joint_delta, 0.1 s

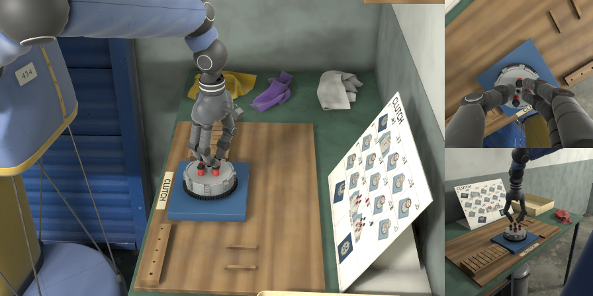R joints 127 29 -122 117 -65 23 -68, 676 -112 945, 0 0 -100, -46 -89 0, 12, tips 0 -18 177, 15 16 178, -15 17 178. Torso joints 553. Base. Camera 1049 -1318 1805, -23 80 -56, 96 26 -3

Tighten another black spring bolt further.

R514492481503521502256499t500500500i500500500m500500500 T499 B500500500
